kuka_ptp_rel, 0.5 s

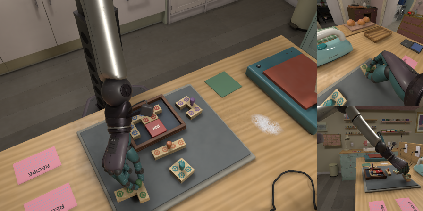R joints 39 80 11 60 40 -10 -2, 691 -377 84, 49 17 -85, 33 -94 0, 2, tips 15 35 124, 16 61 125, 7 44 64, -10 41 57, -22 41 52. Torso joints 907. Camera 968 -542 767, -49 42 -77, 65 76 0

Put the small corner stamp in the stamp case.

PTP_REL {A1 -10.66, A2 -3.18, A3 -10.02, A4 5.32, A5 28.92, A6 -8.79, A7 -3.80}
GRIP(0.6)
SET_middle({middle_x 0.0, middle_y 0.7, middle_z -1.2})
SET_ring({ring_x -0.1, ring_y 1.0, ring_z -1.1})
SET_torso({t1 1.0})
